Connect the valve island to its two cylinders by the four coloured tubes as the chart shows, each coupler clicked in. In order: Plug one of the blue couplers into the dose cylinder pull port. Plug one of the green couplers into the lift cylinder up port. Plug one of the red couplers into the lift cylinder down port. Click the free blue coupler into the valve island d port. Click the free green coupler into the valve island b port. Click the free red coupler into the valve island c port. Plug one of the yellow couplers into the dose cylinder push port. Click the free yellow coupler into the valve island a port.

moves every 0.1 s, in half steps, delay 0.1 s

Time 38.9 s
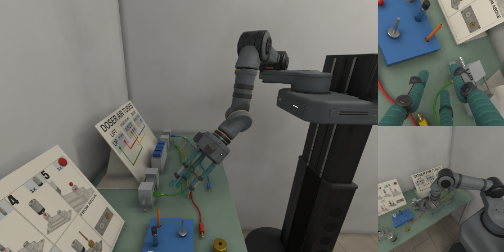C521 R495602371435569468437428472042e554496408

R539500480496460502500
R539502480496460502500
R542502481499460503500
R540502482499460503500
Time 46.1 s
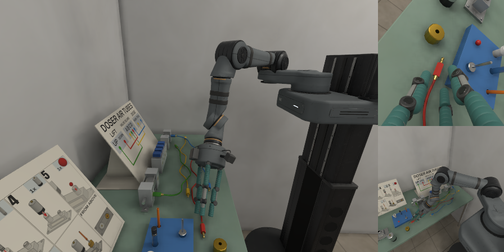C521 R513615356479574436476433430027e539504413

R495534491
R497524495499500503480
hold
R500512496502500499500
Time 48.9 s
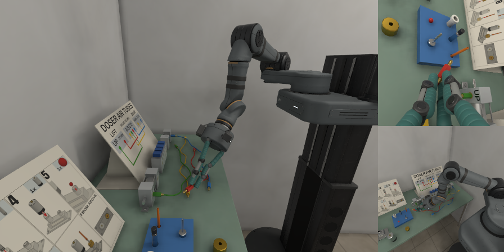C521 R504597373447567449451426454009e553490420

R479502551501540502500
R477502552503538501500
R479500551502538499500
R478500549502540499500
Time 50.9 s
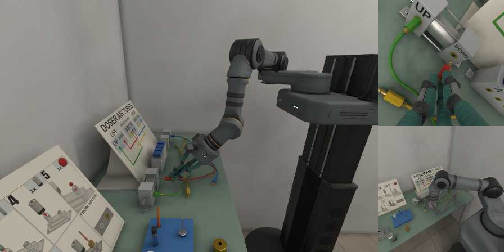C521 R488612399433574507427432508009e547502407

R483500497
R486500498
R487500500
R489500501
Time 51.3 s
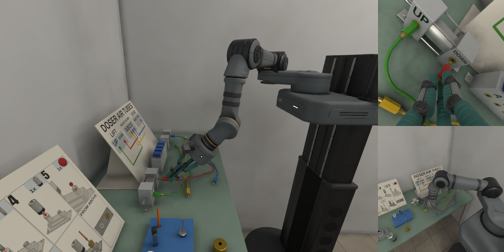C521 R484612399433574507426433507009e545502407

hold
R494500501
hold
hold
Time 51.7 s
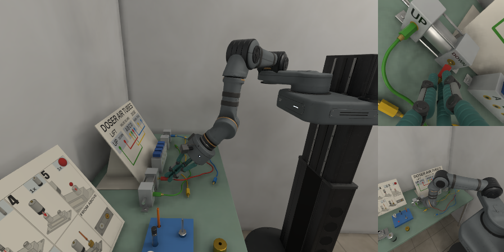C521 R484612399433574507426433507009e545502407

R488500499509500500500
R482500500518500500500
R473500500514500502500
R467500501504500503500
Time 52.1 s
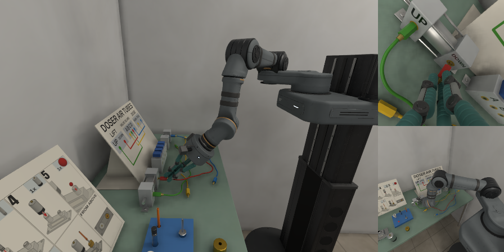C521 R482612399434574512426433501009e543502403

R457498504490500503500
R445498506479500504500
R446498505474500506500
R453498504475502508500
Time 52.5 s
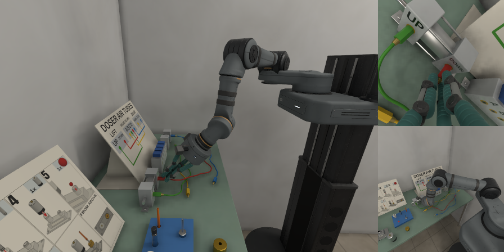C521 R481612399436576508424435505010e541501407

R468500503483502511500
R485500501494502510500
R495500498504502507500
R504502498509502504500
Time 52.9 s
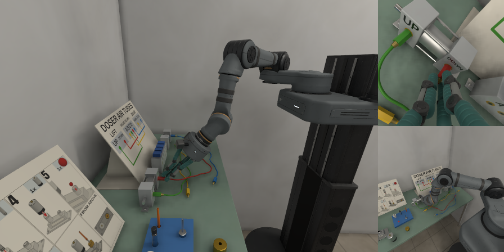C521 R481612399434575499425435513009e544502413

hold
R503502501503500501500
R503500501
hold
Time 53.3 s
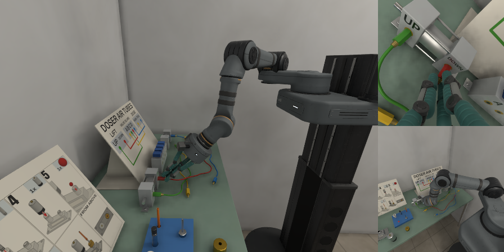C521 R481612399433574502427433510009e544502411

R503500501502500499513
hold
R500498500
R497496499
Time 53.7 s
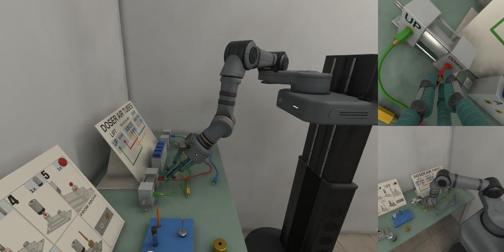C521 R481612399433574503427433510021e544502411

R500492500
R511472499500494500503
R522448500500484500520
R539436507500474500500
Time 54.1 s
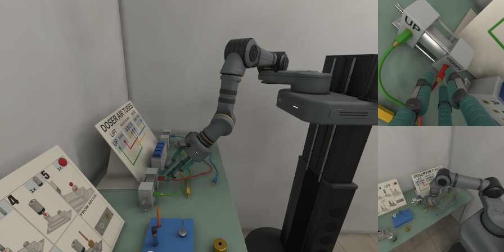C521 R482608399433574501426433507027e547496414

R555444515502466499500
R562468520502462499500
R564492524502460499500
R566506527502460499500
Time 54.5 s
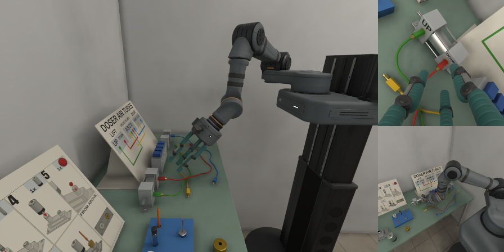C521 R494598403434574485427433488043e554487426

R566508527500460500500
R566508527499458498500
R568508528501458497500
R567508526501458497500
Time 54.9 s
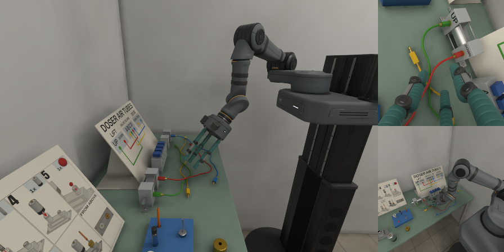C521 R507599409441574468434433467043e556486438

R567508526502460499500
R566506529502460499500
R566506529499458498500
R563508526499458498500
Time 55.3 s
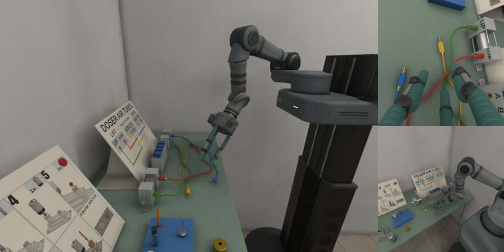C521 R520600414451575455445433450043e555487446

R557516523500460500500
R542532508502460499500
R524548494502462499500
R506550486502470499500
